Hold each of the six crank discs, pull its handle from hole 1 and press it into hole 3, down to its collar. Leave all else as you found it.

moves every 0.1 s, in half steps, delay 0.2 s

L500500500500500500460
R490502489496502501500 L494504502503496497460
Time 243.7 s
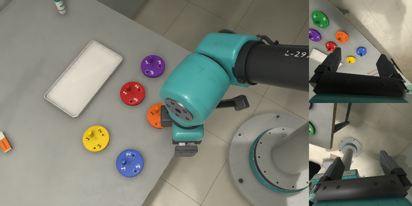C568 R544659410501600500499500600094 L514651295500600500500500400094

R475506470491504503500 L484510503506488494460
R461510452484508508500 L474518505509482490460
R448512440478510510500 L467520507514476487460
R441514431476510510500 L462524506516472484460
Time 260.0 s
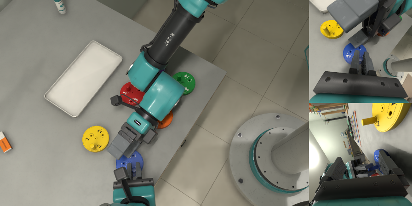C568 R476689291440528425515596524089 L485694283492554584600500510010

hold
R499512498 L500510500
R499502498 L500504500498500501512
R499502498
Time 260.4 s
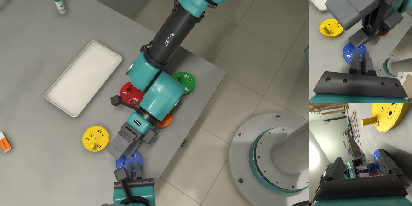C568 R476689291440528425515596524089 L485695283492554584600500510010

hold
hold
R500500500 L500494500
R500482500 L500476500
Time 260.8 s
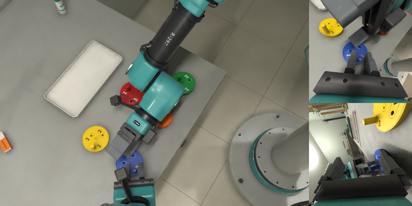C568 R475688291440530426515595526093 L485696283492555583600500510022

R503462503 L501458504500502500500
R518454515500494500500 L507454521500506500500
R534462533501488497500 L513462540502512499500
R551474552501484496500 L521474563504518499500
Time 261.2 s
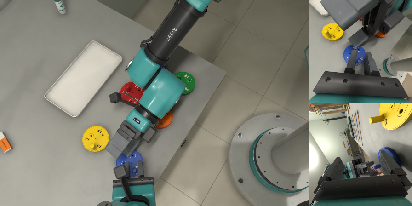C568 R476683291440530426515595526094 L486690284493555583600500508022

R564492565500480494500 L527490580506524498500
R571500571500478494500 L529500585506526500500
R572502571502476493500 L531502585506526500500
R572504571501476491500 L530500583506524498500
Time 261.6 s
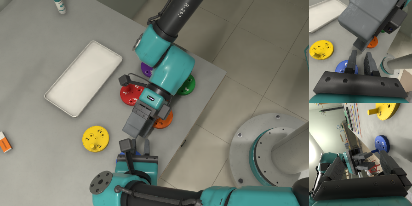C568 R488679303451532419515595528094 L491685298506552585600499493022

R573506572499476492500 L528502583506524498500
R564504563500480494500 L524502572506522500500
R554504554501482496500 L523502562506520500500
R530504528 L513500532
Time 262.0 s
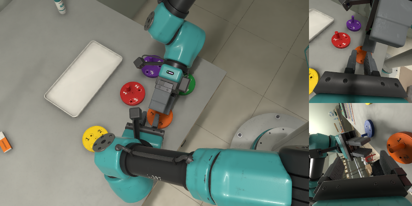C568 R504679319467534412515594531094 L497686316522549585597500475022

hold
R502500499
hold
R499502498 L501504502
